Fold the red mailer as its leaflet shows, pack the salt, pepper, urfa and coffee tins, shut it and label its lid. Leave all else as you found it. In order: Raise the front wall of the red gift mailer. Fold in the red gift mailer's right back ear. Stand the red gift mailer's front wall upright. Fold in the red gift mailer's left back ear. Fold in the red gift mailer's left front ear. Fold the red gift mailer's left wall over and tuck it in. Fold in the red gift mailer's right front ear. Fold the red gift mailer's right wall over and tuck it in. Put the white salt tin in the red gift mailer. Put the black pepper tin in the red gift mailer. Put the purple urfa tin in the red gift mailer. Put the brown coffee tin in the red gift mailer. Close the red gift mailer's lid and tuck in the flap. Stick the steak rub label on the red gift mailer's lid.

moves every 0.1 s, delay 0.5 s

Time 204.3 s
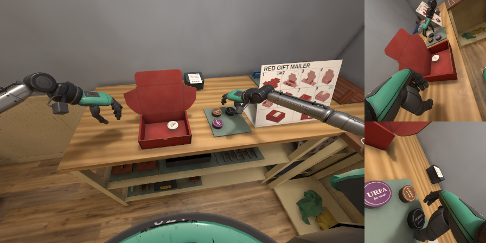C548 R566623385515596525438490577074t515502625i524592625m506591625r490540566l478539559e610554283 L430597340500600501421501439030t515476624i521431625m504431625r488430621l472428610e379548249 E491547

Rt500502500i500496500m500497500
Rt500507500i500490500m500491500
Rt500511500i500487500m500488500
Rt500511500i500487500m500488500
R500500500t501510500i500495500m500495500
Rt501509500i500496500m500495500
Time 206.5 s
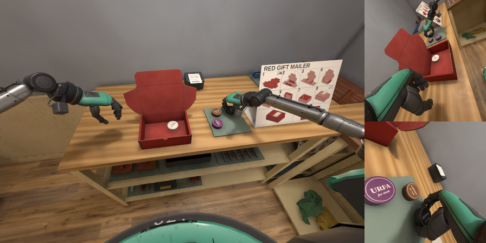C548 R566625385516596525438490577048t515512624i524574626m506576625r490540558l479540553e609556283 L430597340500600500421501439030t515476624i521431625m504431625r488430621l472428610e379548249 E491547

R452492472497488501500
R450494471497488501500
R450495471497487501500r500502499
R451495471497487502500
R450496472497487502500
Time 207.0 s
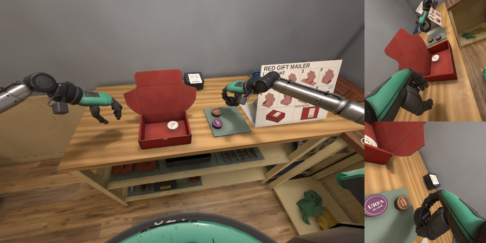C548 R559607381513596524433491574048t515512625i524574625m506576625r490541557l478541552e613549281 L430597340500600501421501439030t515476624i521431625m504431625r488430621l472428610e379548249 E491547

R451496473497488502500e488503513
R450497476497488501500
R450497478497488501500
R449499481496488502500
R449499483497488502500
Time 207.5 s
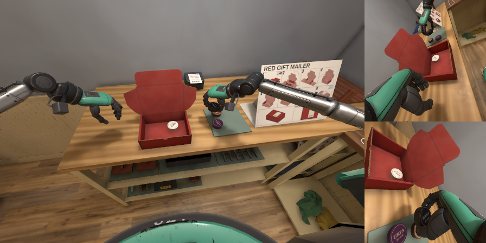C548 R534604366506597522419492558048t515513625i524574625m506576625r490543556l478542551e611550283 L430597340500600500421501439030t515476624i521431625m504431625r488430621l472428610e379548249 E491547

R449499485497488501500
R449499485497488501500
R450499485497488502500e468505519
R450500485498489502500
R449500485498489501500
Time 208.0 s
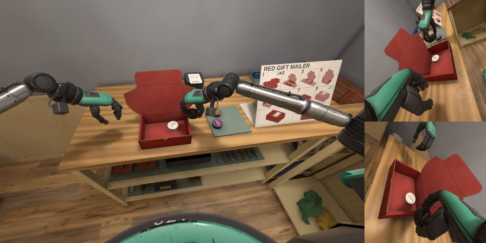C548 R508603354499599517408493539048t515513625i524574625m506576625r490543556l478542551e603553291 L430597340500600501421500439030t515476624i521431625m504431625r488430621l472428610e379548249 E491547

R452499486498489501500
R470499491498493501500
R489500496
hold
hold
